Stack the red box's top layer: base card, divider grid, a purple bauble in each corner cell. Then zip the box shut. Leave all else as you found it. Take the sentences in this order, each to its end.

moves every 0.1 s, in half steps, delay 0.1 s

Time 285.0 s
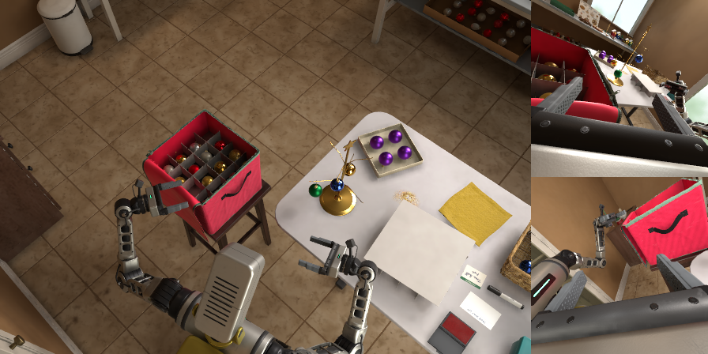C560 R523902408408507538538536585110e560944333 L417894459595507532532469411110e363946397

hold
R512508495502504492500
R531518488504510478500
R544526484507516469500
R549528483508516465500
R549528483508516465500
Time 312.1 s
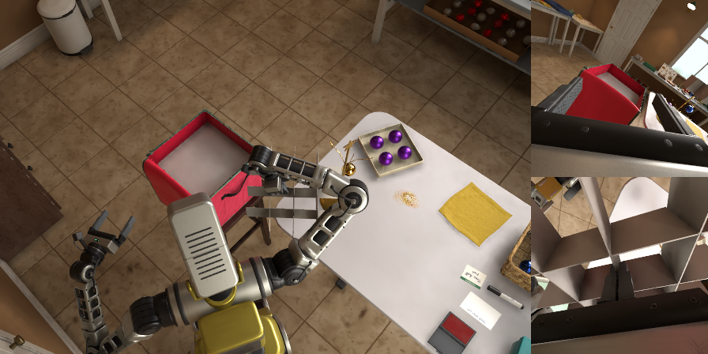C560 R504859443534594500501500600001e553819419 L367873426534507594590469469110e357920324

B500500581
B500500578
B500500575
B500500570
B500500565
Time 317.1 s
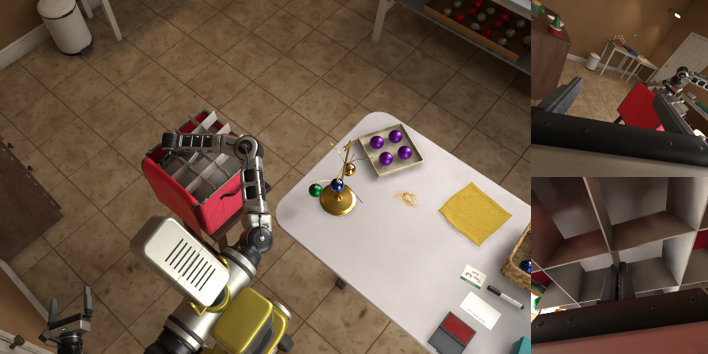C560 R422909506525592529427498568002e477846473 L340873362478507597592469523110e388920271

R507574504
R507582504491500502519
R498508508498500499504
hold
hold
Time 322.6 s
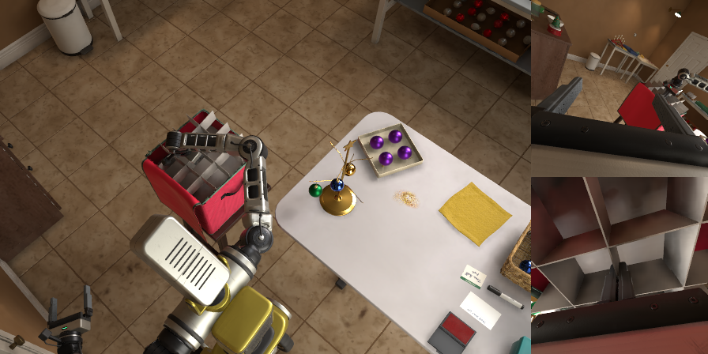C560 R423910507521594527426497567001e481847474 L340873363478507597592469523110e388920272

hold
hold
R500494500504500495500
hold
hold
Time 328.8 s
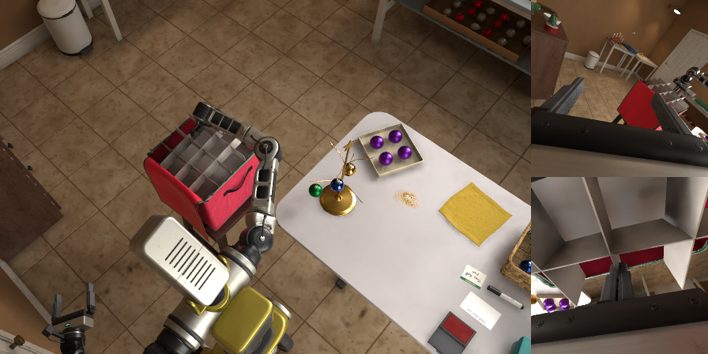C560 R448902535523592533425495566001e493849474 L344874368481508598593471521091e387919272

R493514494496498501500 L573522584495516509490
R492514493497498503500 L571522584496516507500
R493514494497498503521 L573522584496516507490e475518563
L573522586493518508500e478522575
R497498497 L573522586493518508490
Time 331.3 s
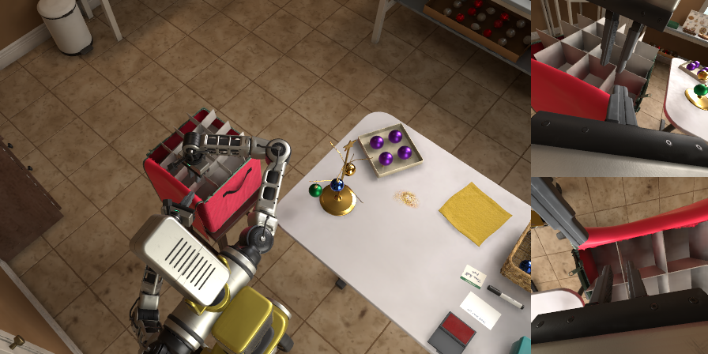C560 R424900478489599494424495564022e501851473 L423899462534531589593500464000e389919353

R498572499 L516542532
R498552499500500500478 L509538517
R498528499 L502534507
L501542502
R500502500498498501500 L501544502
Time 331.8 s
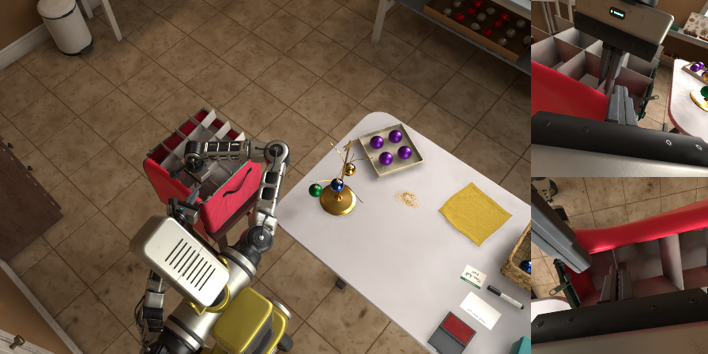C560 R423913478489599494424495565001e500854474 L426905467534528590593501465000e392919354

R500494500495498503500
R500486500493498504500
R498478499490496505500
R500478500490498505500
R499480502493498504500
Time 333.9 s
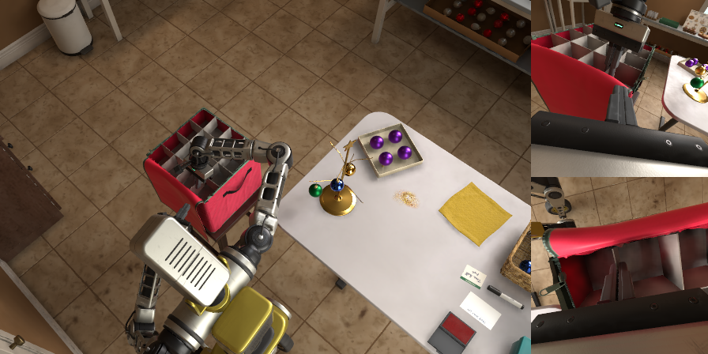C560 R423917478483597480424500565001e503857473 L420900450534531589594500465000e385923343

hold
R500504500
hold
hold
R500500500500498500519 L493482467
R499496502 L486462433
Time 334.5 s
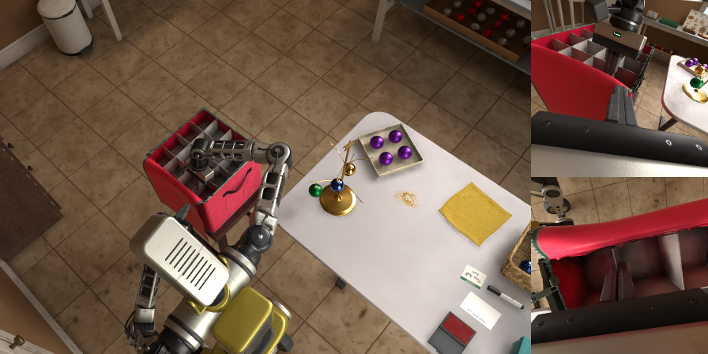C560 R423920478483597480424500565001e503858473 L420900450534531589593500464000e385923343

R504466507 L485454418
R511432512 L485456425
R517416511 L491472452
R518420503500500500532
R516434474
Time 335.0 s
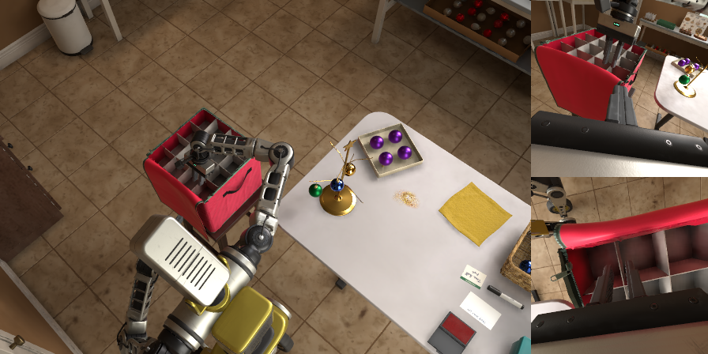C560 R425908480483597481423499564020e505856473 L416890433534531589594500465000e379923335

R515448442500500500528
R516456425
R515462429e517492492
R509476455e510490495
hold
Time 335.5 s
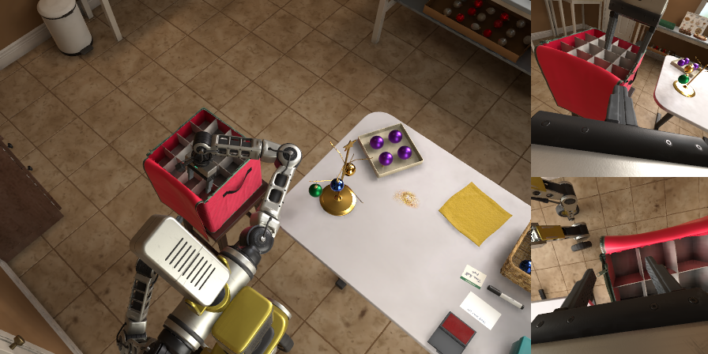C560 R429894467482597481424499565078e510854471 L416890433534531589593500464000e379923335

hold
hold
B501500501
B507500509
B518500525
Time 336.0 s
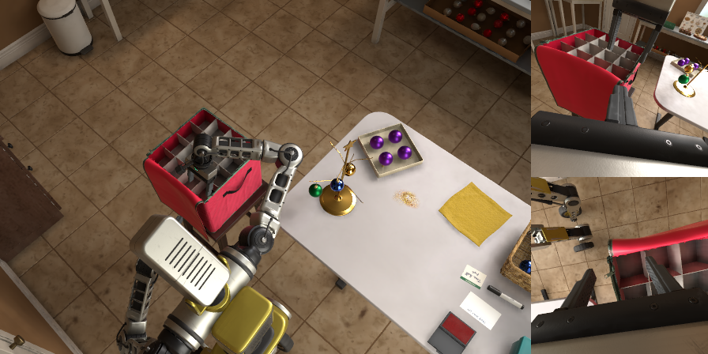C560 R430893464483597481424499564078e510854471 L416890433534531589594500465000e379923335

R496502501 B530501543
L494502500 B540502557
B546503564
R498500499 B547503566
R498500499 B544503562
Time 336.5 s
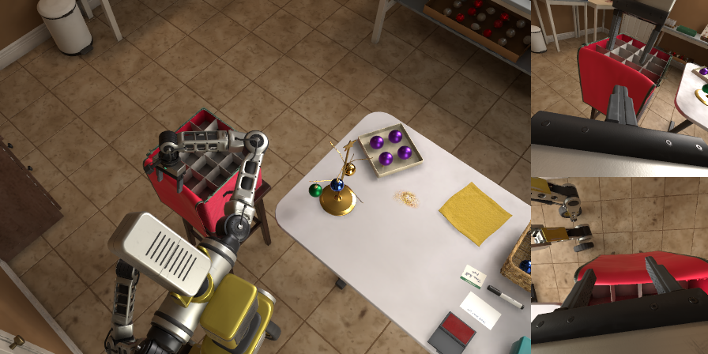C560 R398893466486597478414499551078e476854485 L389890433519531593598500480000e369923331

B536502552
R502498499500500500500 B525501536
B512500518
R506498502 B505500503
L506500502 B507500494
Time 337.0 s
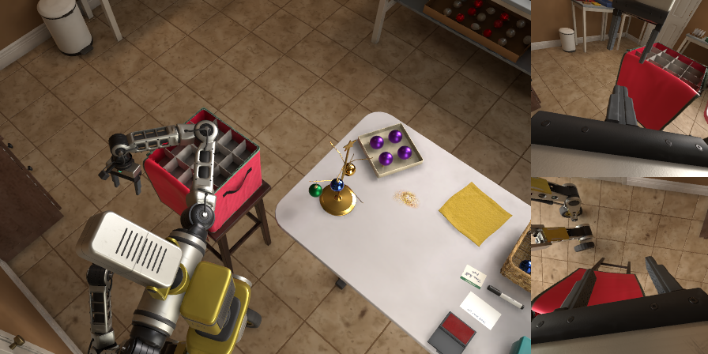C560 R364893463491597476407500536078e439853495 L362890429504531595600500496000e358923324

L501500502 B515500490
B524500486
B532499482
B539499478
R499502502 B545499475
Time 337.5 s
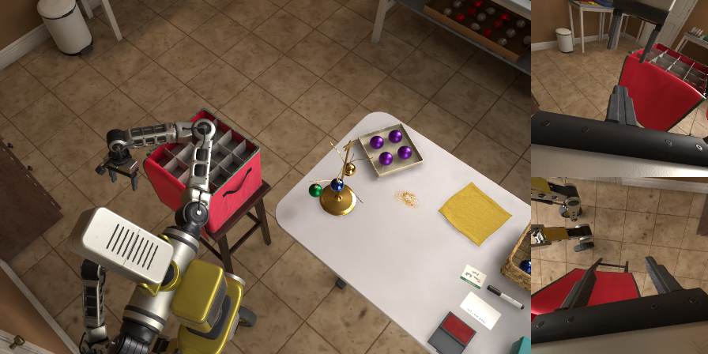C560 R361893469489597476409499540078e436854497 L356890434507531595600500492000e348923331

B550499472
B556498468
B561498465
B565498462
R500500500 B567498461
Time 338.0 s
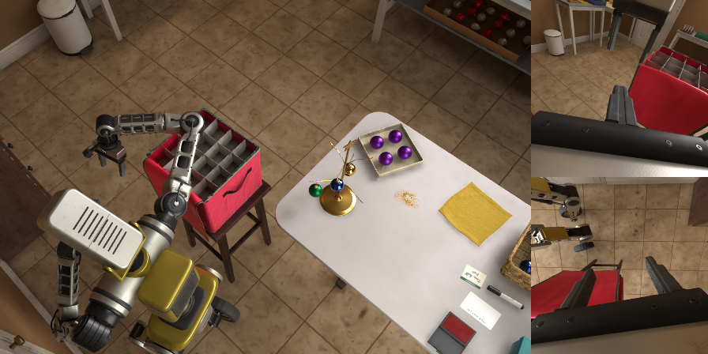C560 R347893486486597478413499550078e424854505 L339890452518531593598500481000e319923350

L502500501 B570497459
B572497458
B574497457
B574497458
B573497458
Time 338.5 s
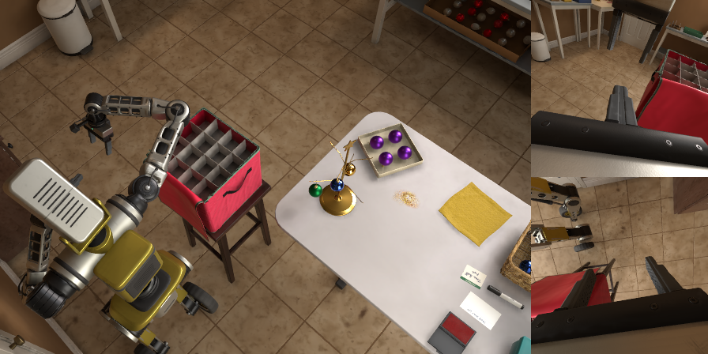C560 R331893511483597480422499563078e411854519 L318890479532531590594500467000e283923381

B571497459
B569498460
B566498461
B562498463
B557498466
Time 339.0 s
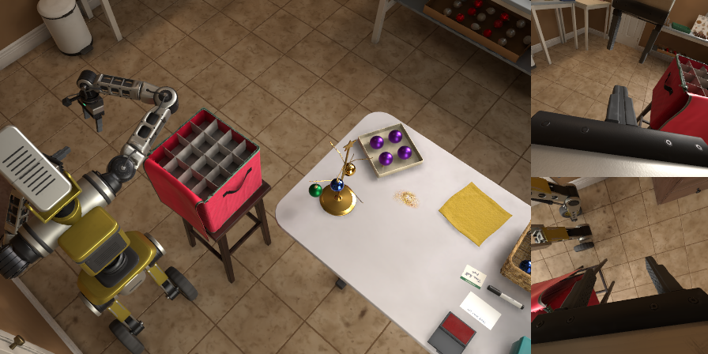C560 R319893538480597483432499574078e400854534 L302890509545531584588500453000e253923417

B552498470
B547499473
B541499477
B534500480
B527500484
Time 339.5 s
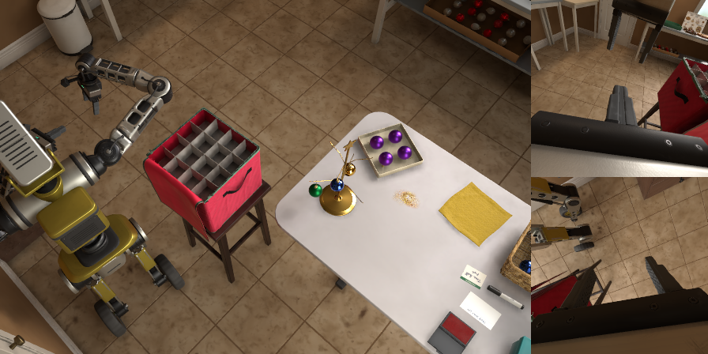C560 R314893559479597485441500581078e393854546 L293890532554531578582500443000e234923446

L499500498 B520500489
B512500493
hold
hold
hold
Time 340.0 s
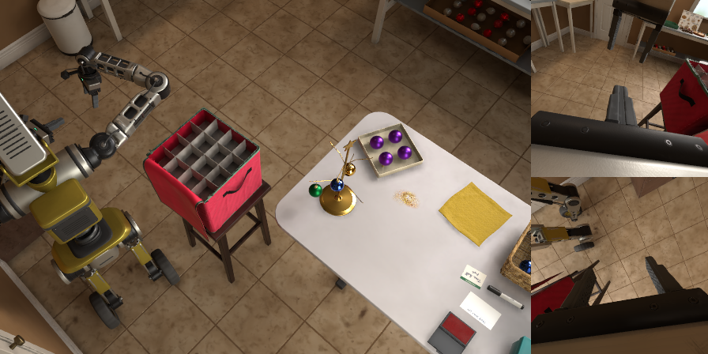C560 R312893566478597486444500583078e391854550 L291890539557531576580500440000e228923455

hold
hold
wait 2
B504500496
B510500488
B517500480
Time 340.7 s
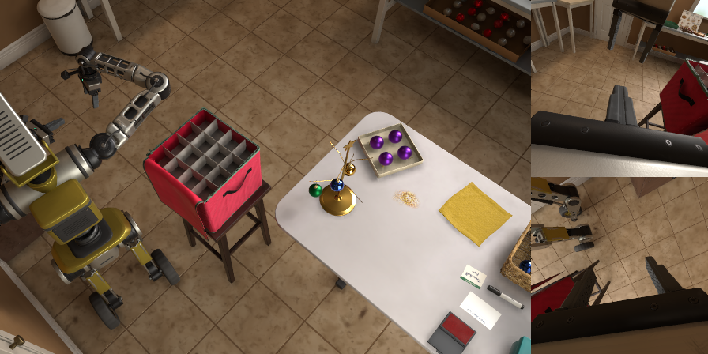C560 R313893566478597486444499583078e391854550 L291890539557531576580500440000e228923456

B524499472
B530499464
R502502501 B536499457
L502500501 B542498450
B548497444
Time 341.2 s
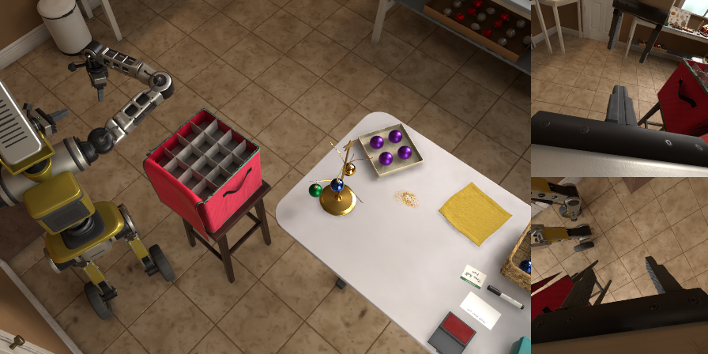C560 R319893576476597489454499589078e395854551 L294890552565531569573500432000e222923476

R501500502 B553497438
B557497433
B561496428
B564495424
B567495420
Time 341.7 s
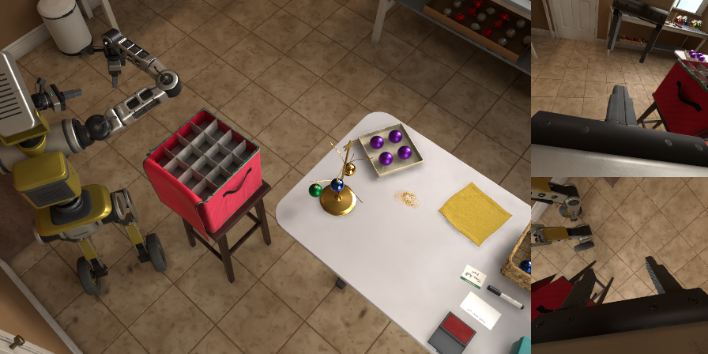C560 R334893595475597494476499597078e402854553 L304890577579531552555500416000e217923520

B569495418
B571495416
B572494415
L502500501 B572494415
B571494415
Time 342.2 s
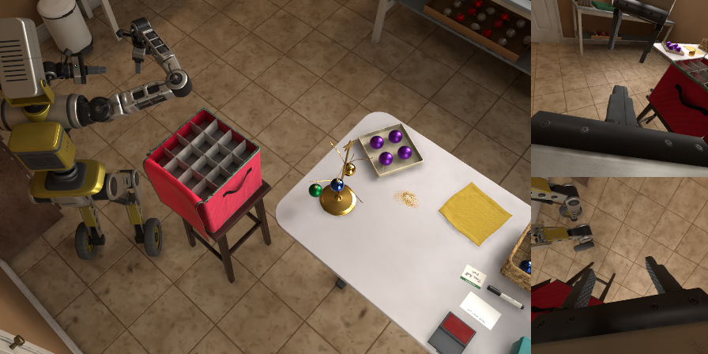C560 R359893614474597502506499600078e412854553 L325890606591531526527500404000e225923578

B570495416
B569495419
B567495422
B563495425
B559496429
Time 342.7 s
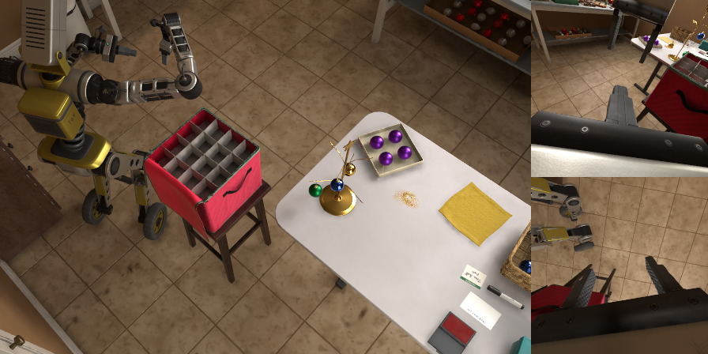C560 R389893624476597510536499593078e421854550 L355890627595531497497500400000e251923630

B556497434
B551498439
B546498445
B540498452
L498500499 B535498459
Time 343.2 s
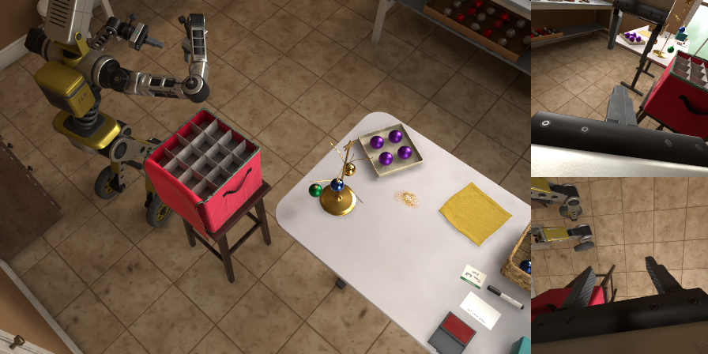C560 R414893625479597515557499582078e427854545 L381890636592531475473500404000e280923663

B529499466
B522500474
R498500501 B515500482
L498500501 B508500490
B504500496
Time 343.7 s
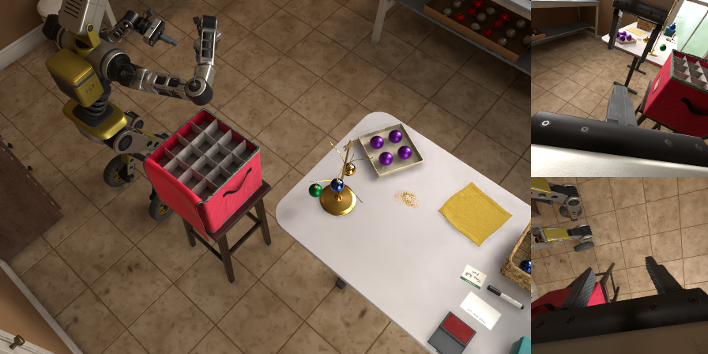C560 R426893623481597518566499575078e430854543 L394890638588531464462500407000e298923677

B505500496
B510500491
L502500501 B516500484
B523500478
B529499473
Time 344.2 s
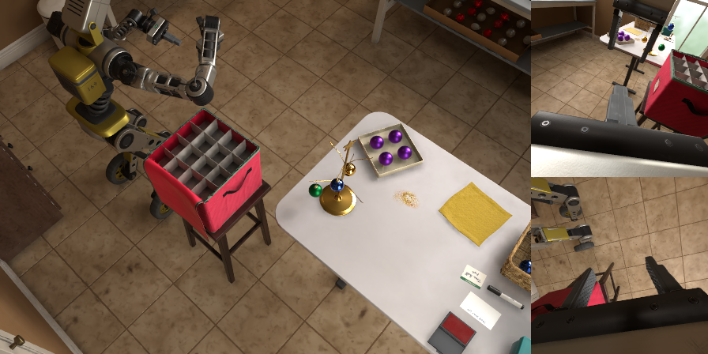C560 R429893623481597518569499573078e431854543 L398890639587531462460500409000e303923681

R502500501 B534499468
L502502499 B539499463
B544499458
B548498454
L502500501 B553497450
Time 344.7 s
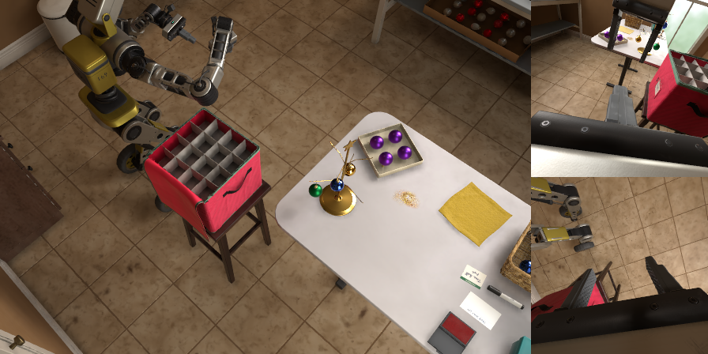C560 R444893622484597521577499564078e435854542 L415890642582531451448500414000e326923695

B557497446
B561497442
B564496439
R501500498 B567496436
R501502498 B569496434
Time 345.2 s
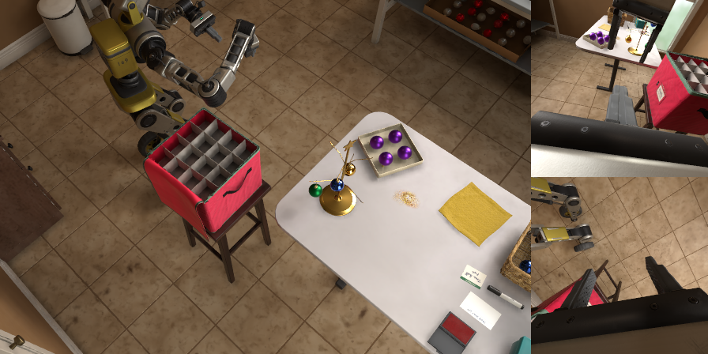C560 R468893617488597523588499547078e443854540 L443890642570531436432500427000e367923712

B571496432
B573495430
B575495428
B576495428
B576495428
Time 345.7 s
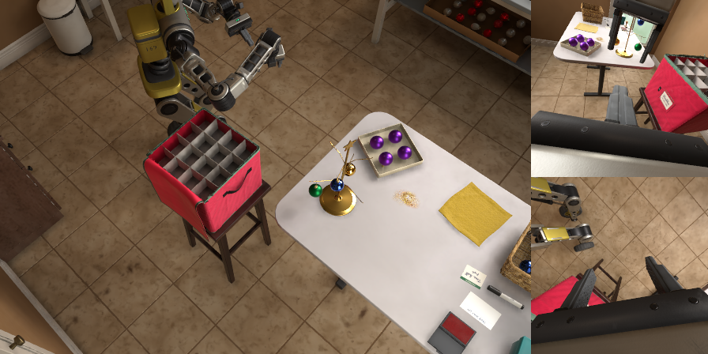C560 R495893604495597526597499523078e452854536 L478890634551531420416500446000e422923721

B575495428
B574495429
B573495430
B572495431
B570496433
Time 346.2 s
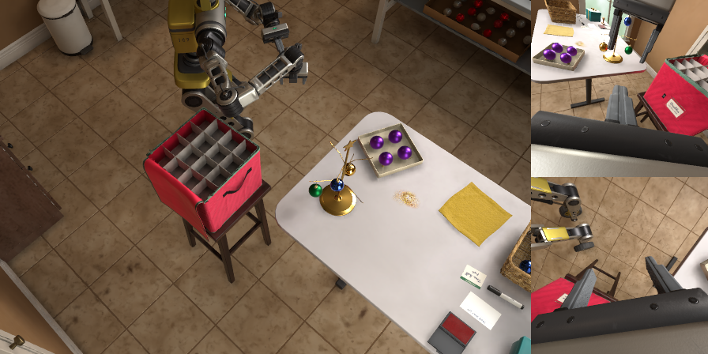C560 R519893583502597526600499497078e459854529 L510890616528531409405500470000e479923716

B568496435
B565496438
B562497441
B558497445
B554498449
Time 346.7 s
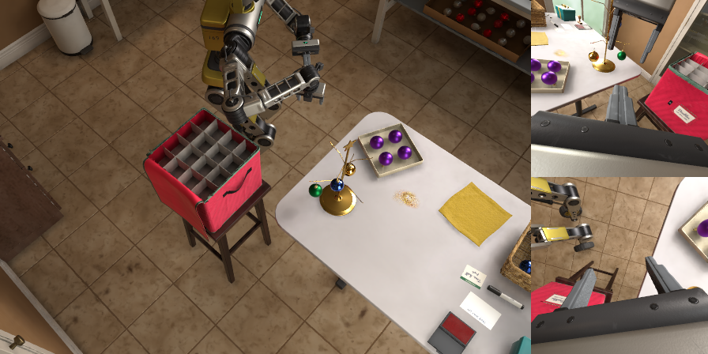C560 R535893559508597525596499473078e464854521 L534890594506531405400500493000e527923698

B549498453
B544498457
B540498462
B535499467
B529500472
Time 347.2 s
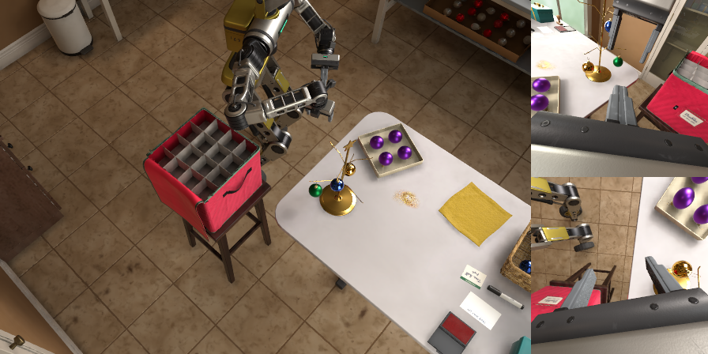C560 R543893541512597523590499457078e467854515 L548890575490531405401500510000e559923679

B523500477
R499498502 B518500483
R502500501 L499500502 B512500489
B506500494
hold
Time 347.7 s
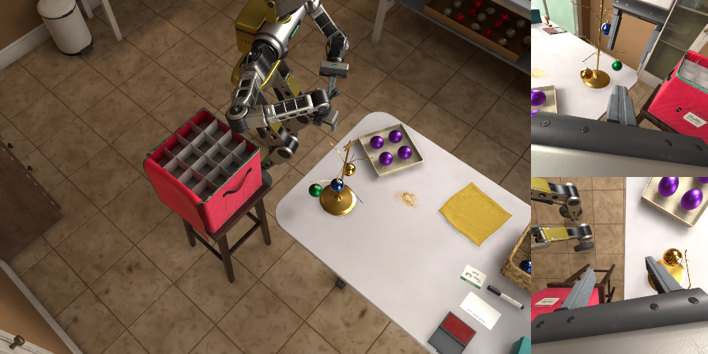C560 R546893532513597523587500450078e468854512 L553890566483531407402500518000e572923668

hold
hold
hold
R515500513501514498500
R530502526501530496500
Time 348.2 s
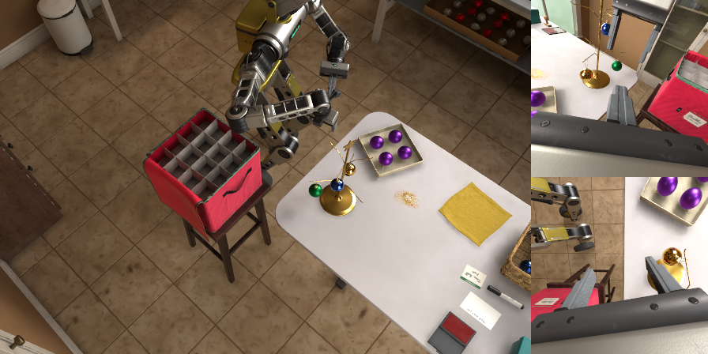C560 R545893532513597522587499450078e468854512 L553890566483531407402500518000e572923668

R540508533501536496500
R545516532501538496500
R549524531504538495500
R552530530504536495500
R554536529502536494500
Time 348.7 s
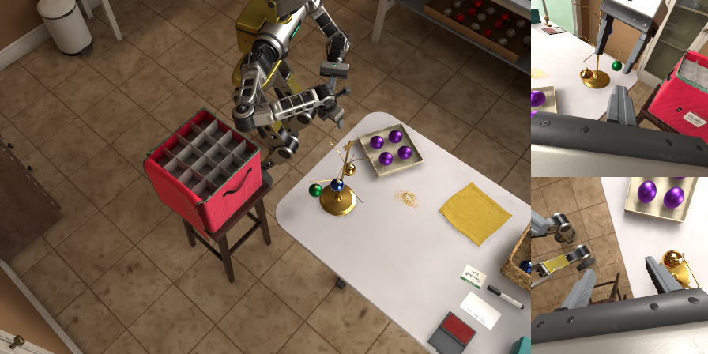C560 R556896540523596518567498426078e474851511 L553890566483531407402500518000e572923668

R555540525501536496500
R556542516501536496500e549486502
R555542510502538494500
R555544506502538494500
R556546502502536494500
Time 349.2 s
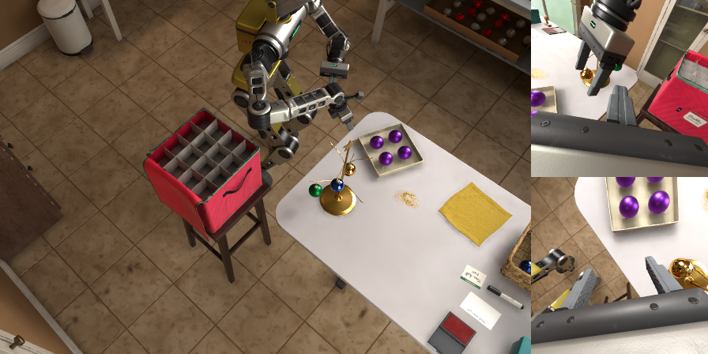C560 R570907545531594510539497408078e487849512 L553890566483531407402500518000e573923668

R560546503502536494500
R558548507501536496500
R555548510501538496500
R554546514502538494500
R554544516502538494500
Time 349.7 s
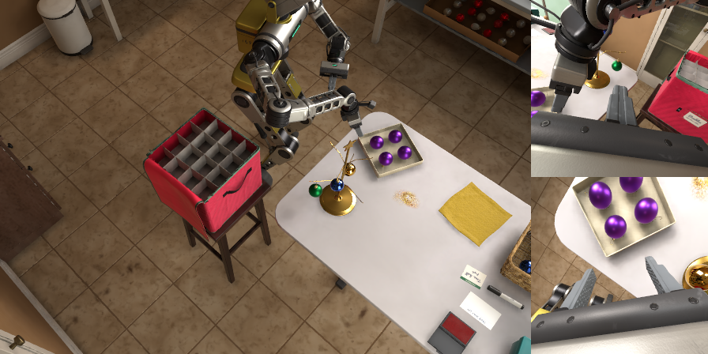C560 R586920547536593500506498400078e504850515 L553890566483531407402500518000e573923668

R554544516502536494500e571510529
R554546516502536494500
R550544513501534496500
R533528508501522498500
R512508501501508498500
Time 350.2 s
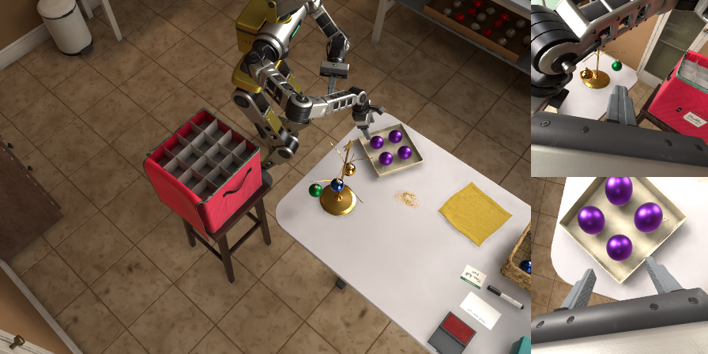C560 R600932551538592489473500404078e522854522 L553890566483531407402500518000e572923668

hold
hold
R510526495
R522554490
R524568488
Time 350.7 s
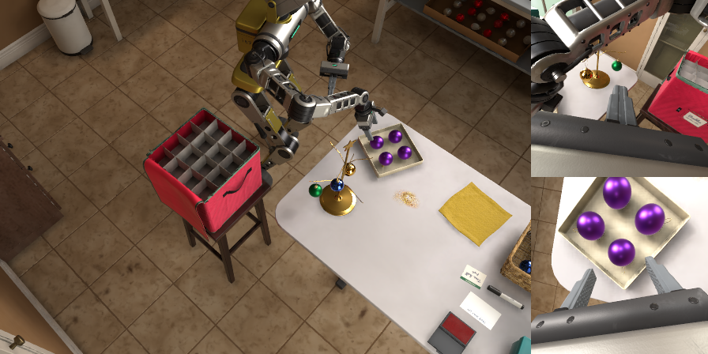C560 R602934551539591488469500405078e524856523 L553890566483531407402500518000e572923668

R524560488
R517546491
R512532495
R507516498
hold
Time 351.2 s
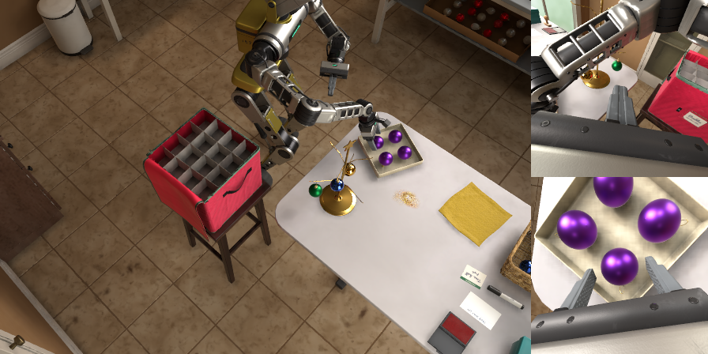C560 R607949548538591488470500405078e529865527 L553890566483531407402500518000e572923668

hold
R500498500500500500478
hold
hold
hold
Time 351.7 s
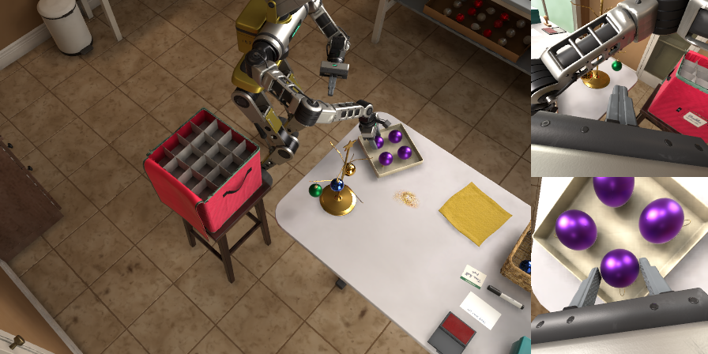C560 R608949548539591488470500405059e529866527 L553890566483531407402500518000e572923668

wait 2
R500458500e493470496
R496416501e483448489
R473408513e472442483
R445428525
R426440532
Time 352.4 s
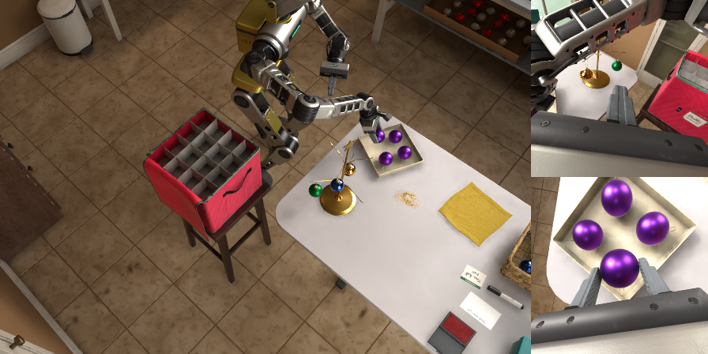C560 R605936549539591488470500405059e526857525 L553890566483531407402500518000e573923668

R426448532
R452470521
R481490509
hold
hold
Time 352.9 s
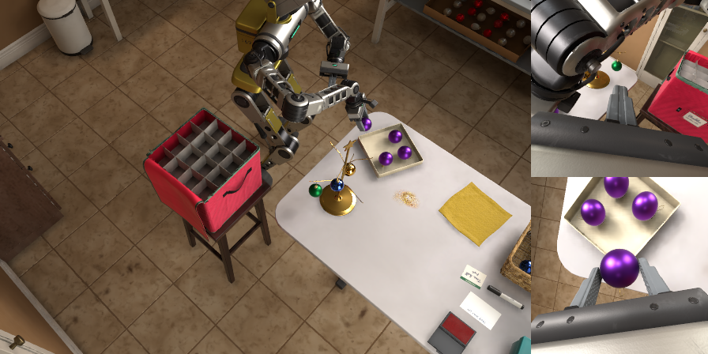C560 R591925555539591488470500405059e517850520 L553890566483531407402500518000e573923668

B499500499
B498500492
B495500478
R499500498 L498500499 B491500461
B488501447
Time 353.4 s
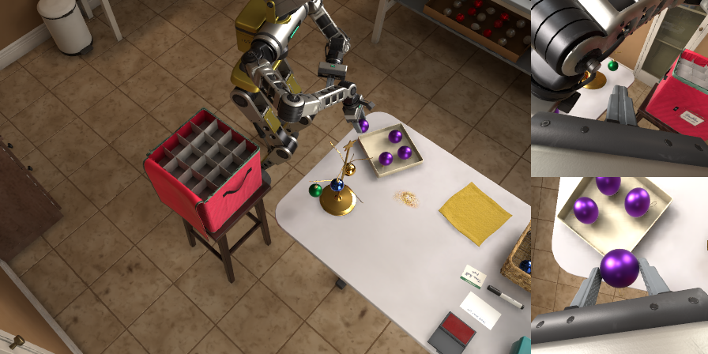C560 R587925552538592486466500406059e513850520 L549890564479531407403500523000e572923666

R498500499500502500500 B485501437
R500500500 L498500499 B484501431
R498500499 B483501428
B484501430
B485501436
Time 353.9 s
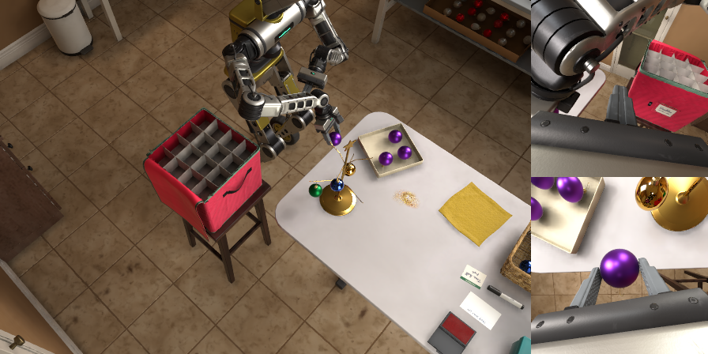C560 R555926536533592477443500418059e478850523 L522890557457531415411500545000e570923651

B488501446
R502500501 B491500458
B494500474
L502500499 B498500489
R504500501 L504500501
